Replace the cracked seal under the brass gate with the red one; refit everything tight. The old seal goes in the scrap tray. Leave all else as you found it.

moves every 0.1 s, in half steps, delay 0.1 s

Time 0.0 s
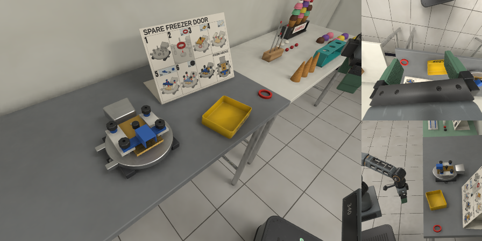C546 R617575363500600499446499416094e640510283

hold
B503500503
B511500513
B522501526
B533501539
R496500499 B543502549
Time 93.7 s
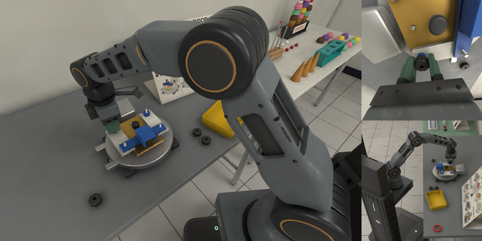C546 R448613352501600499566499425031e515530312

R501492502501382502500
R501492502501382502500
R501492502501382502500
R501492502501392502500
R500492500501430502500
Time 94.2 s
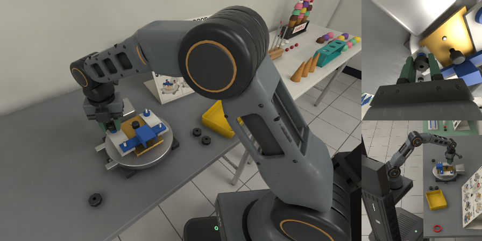C546 R448613352501600499597499525031e516530312

hold
R500494500501496502500
hold
R501494502501500502514
R501494502501500502509
hold
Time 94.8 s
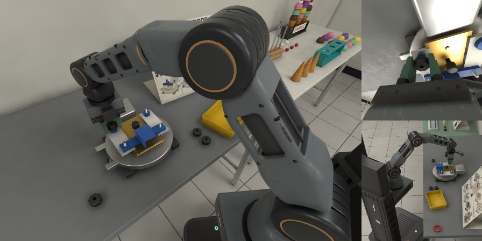C546 R448613352501600499584499554031e516530312

R500494500
R499502498500508500500
R500502500500550500500
R502502499500594500500
R502502499498614501500
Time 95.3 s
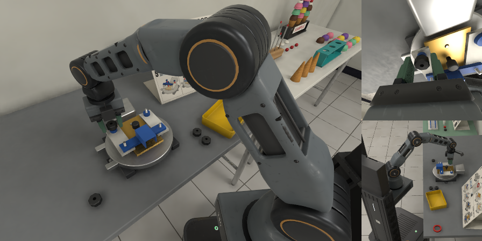C546 R448612352500600500592500540040e516530311

R500502500498620501500
R500502500499620498500
R500500500499618498500
R500500500500618500500
R500500500500620500500
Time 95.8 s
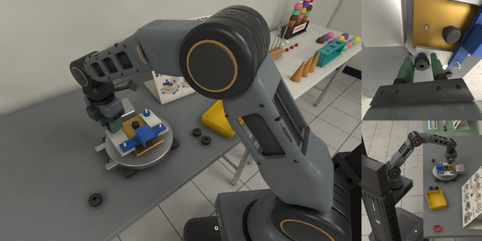C546 R448613352501600500577499437040e516530311

R500500500500618500500
R500500500500620500500
R500500500500620500500
R500500500498620501500
R500502500499620503500
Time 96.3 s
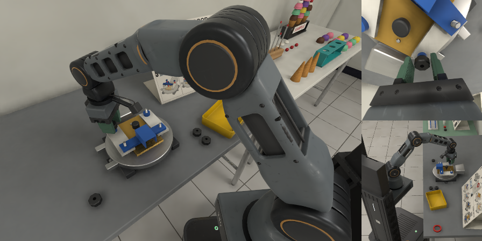C546 R448613352501600500477500403040e516530311

R500500500500618500500
R500500500500620500500
R499502498500620500500
R500500500500620500500
R500500500500620500500
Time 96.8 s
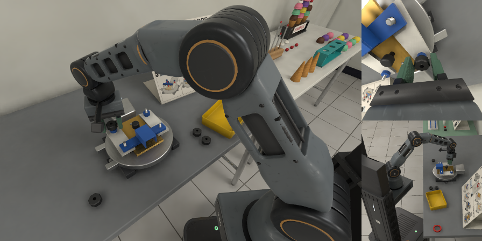C546 R448613352500600500402500478040e516530311

R500500500500620500500
R500500500498616501500
R500500500500596500500
R500500500500572500461
R500500500501540502500
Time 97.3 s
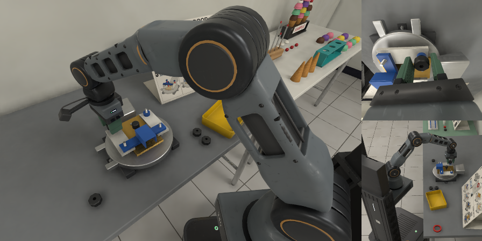C546 R448613352501600499427501569040e516530312

R500500500
hold
hold
hold
R500500500500492500500
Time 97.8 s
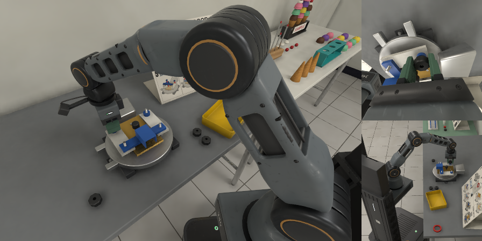C546 R448613352500600500446500584031e516530311

R500498500500452500500
R500498500500406500500
R500496500500386500500
R500496500502382499500
R500494500502382499500
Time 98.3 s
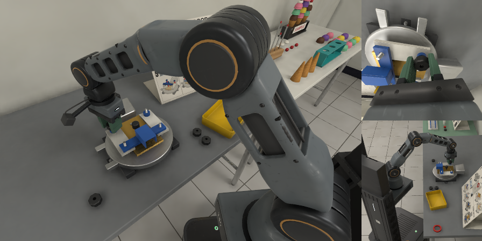C546 R448613352500600499409500542031e516530312

R500494500502380499500
R500494500502382499500
R500494500502384499500
R500494500502384499500
R500494500502382499500
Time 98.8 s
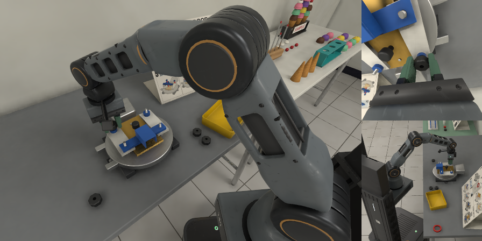C546 R448613352500600499415500447031e516530312

R500494500502382499500
R500494500502380499500
R500494500502382499500
R500494500503382501500
R501494502503382501500
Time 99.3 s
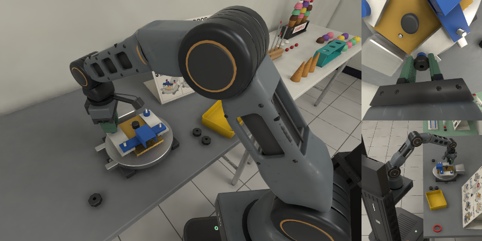C546 R448613352501600499520499402031e516530312

R501494502503382501500
R501494502500382500500
R501494502500384500500
R501494502501382502500
R501494502501382502500
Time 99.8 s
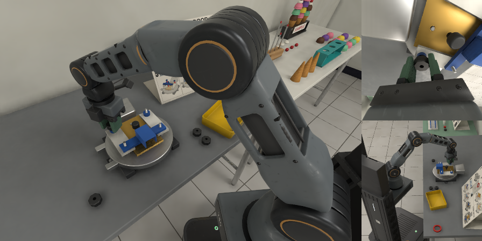C546 R448613352501600499593499464031e516530312

R501494502501382502500
R501494502501390502500
R500494500501430502500
R498494501501476502500
hold
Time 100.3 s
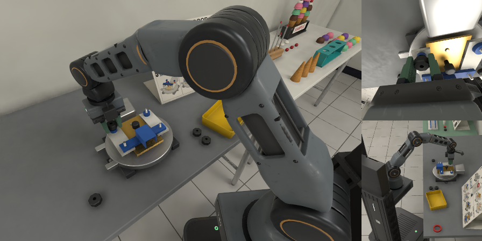C546 R448613352501600500577500564031e516530311

hold
R501494502501500502514
R501494502501500502509
hold
hold
hold
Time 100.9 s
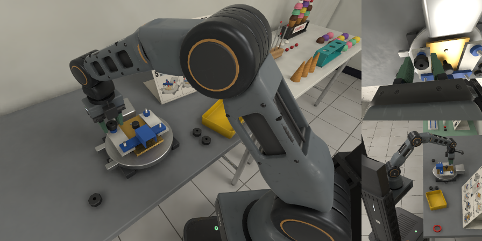C546 R448612352500600500576500565044e516530311

hold
R500502500500528500500
R500502500500574500500
R499500498500606500500
R499500498498618501500
